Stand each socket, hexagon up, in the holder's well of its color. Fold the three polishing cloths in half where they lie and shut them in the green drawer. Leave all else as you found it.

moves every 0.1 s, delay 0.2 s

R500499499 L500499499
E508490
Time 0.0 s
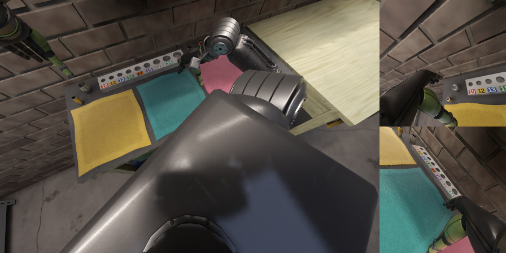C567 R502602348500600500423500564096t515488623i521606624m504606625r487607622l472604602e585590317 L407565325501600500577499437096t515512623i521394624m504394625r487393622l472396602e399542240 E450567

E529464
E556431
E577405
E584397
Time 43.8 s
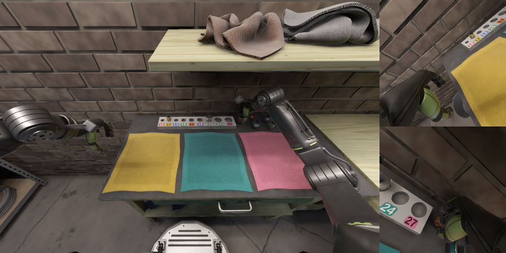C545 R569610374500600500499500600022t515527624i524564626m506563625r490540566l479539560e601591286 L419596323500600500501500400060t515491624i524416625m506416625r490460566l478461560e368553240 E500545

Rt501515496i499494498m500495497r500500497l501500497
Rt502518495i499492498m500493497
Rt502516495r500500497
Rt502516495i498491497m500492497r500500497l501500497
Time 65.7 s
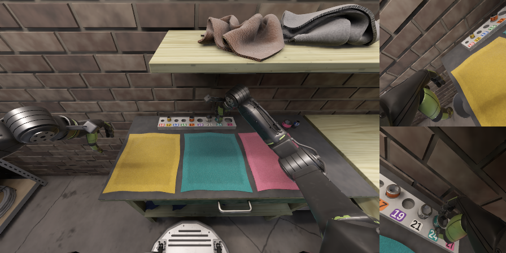C545 R539608372500600500499500600032t515524624i524570625m507571625r490543556l478542551e587590295 L419597323500600500501500400060t515491624i524416625m506416625r490460566l478461560e369553240 E500545

Rt500497500i500502500m500502500r500499504l500499504
Rt500499500r500497504l501499506
Ri499500500r500498504
Rl501499504
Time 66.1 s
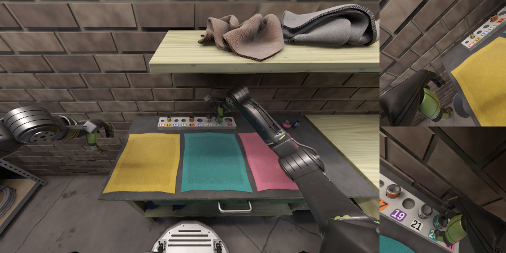C545 R539608372500600500499500600043t515518624i524576625m506576625r490541561l478540555e587590295 L419597323500600500501500400060t515491624i524416625m506416625r490460566l478461560e369553240 E500545

Rl500500502
Rr500500502
Rr500501501
R501492499r500501501
R502482499t500502500i500498500m500498500r500501501
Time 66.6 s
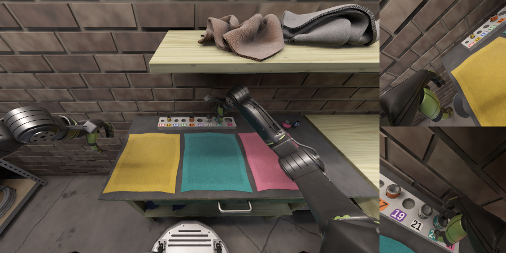C545 R539608372500600500499500600043t515518624i523576625m506575625r490539565l478539559e587590295 L419597323500600500501500400060t515491624i524416625m506416625r490460566l478461560e369553240 E500545

R507480499t500504500m500499500
R514484497t500501500i500499500
R522489496t500504500i500498500m500499500
R528491495t500499500i500499500
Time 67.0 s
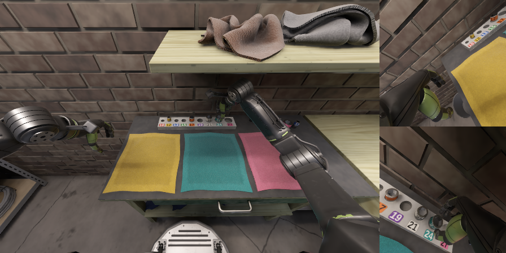C545 R541602372500600500499500600039t515520624i523574625m506574625r490540566l478539559e587588297 L419597323500600500501500400060t515491624i524416625m506416625r490460566l478461560e369553240 E500545

R530494494t500499500
R532497493t500499500
R535499493
R537499493
